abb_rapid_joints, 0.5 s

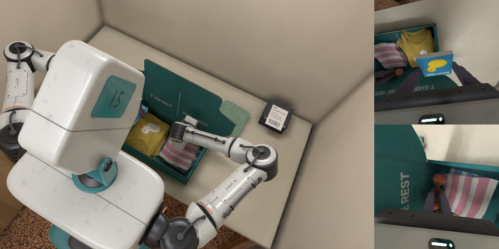R joints 91 23 -118 110 51 -67 12, 488 -79 64, 47 0 -88, -88 1 -47, 13. L joints 85 47 -90 128 67 -86 82, 421 161 157, 31 0 -95, 1 100 0, 99. Torso joints 405. Base. Camera -55 -230 1179, 46 14 -88, 48 -87 11
T_ROB_R: MoveAbsJ [91.4,23.1,-117.8,110.1,50.8,-66.8,12.0], vmax, fine, tool0;
T_ROB_R: g_MoveTo 12.6;
T_ROB_L: MoveAbsJ [85.2,47.1,-90.4,128.3,67.1,-86.2,81.7], vmax, fine, tool0;
T_ROB_L: g_MoveTo 99.4;
Set_torso [404.6];
Set_base [0.0,0.0,0.0];

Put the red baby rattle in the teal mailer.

T_ROB_R: MoveAbsJ [88.5,22.3,-118.9,107.6,47.7,-65.2,12.7], vmax, fine, tool0;
T_ROB_R: g_MoveTo 8.4;
T_ROB_L: MoveAbsJ [85.2,47.2,-90.4,128.3,67.1,-86.2,81.7], vmax, fine, tool0;
T_ROB_L: g_MoveTo 93.5;
Set_base [-0.2,0.0,0.0];
